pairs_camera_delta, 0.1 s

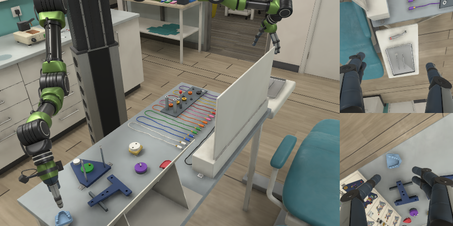R -383 279 1007, 3 82 57, -51 -47 72, 67, tips 0 -43 146, 12 42 147, -12 42 146. L 523 -361 1625, 2 83 56, -63 -42 65, 126, tips 0 75 145, 12 -74 147, -12 -74 147. Base. Camera 909, -3 -83 -55

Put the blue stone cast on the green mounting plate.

R: position x=+1 y=+49 z=+22 rotation rx=-0.8 ry=+1.5 rz=+1.3 grip=-1 thumb thumb_x=+0 thumb_y=+0 thumb_z=-1 | L: position x=+0 y=+0 z=+0 | base forward=+0 left=+0 turn_left=+0.0
